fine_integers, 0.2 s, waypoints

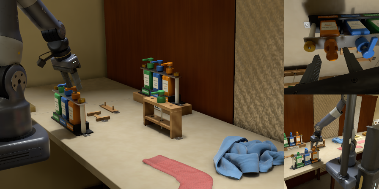R 355 183 178, 32 9 -94, -28 96 0, 48. Base. Camera -243 -1394 549, 48 85 -24, 87 -50 -3
35527,18250,17798,-3911,27823,645,4845,0,0,0

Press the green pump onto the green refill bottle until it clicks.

34985,17965,21476,-3917,27829,649,4845,6,-9,0
